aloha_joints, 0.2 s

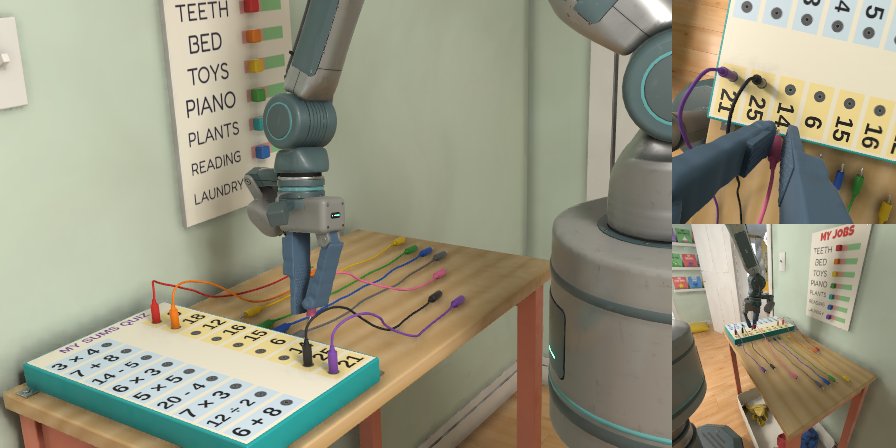R joints 7 41 117 26 26 86, 499 -13 89, -1 20 -98, 89 -45 -10, 10. Torso joints 179. Base. Camera 187 1064 535, 23 -93 -29, -97 -22 -5
[0.130, 0.712, 2.045, 0.451, 0.459, 1.507, 0.11, 0.179, 0.000, 0.000, 0.000]

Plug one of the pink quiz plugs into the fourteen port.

[0.064, 0.715, 2.019, 0.245, 0.465, 1.767, 0.00, 0.179, 0.000, 0.000, 0.000]
